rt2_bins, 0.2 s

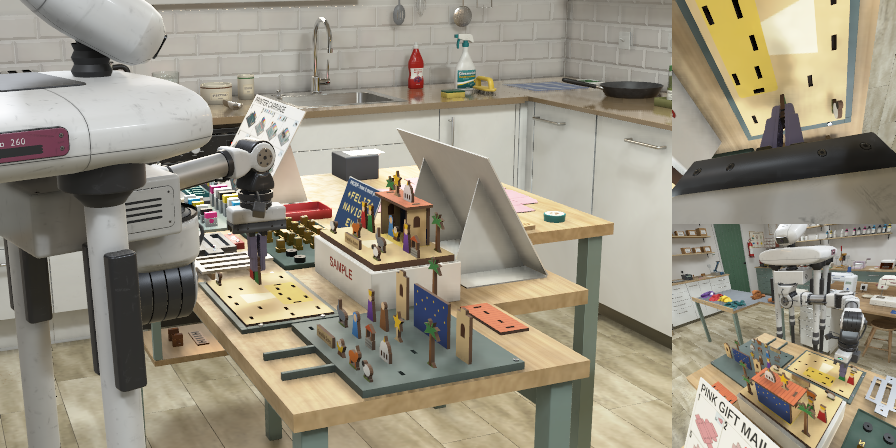R 666 411 902, -1 -1 -100, -97 25 0, 5. Base. Camera -355 -1253 1483, 57 78 -25, 81 -59 -1

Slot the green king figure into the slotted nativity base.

0 128 128 128 128 128 128 210 128 128 128
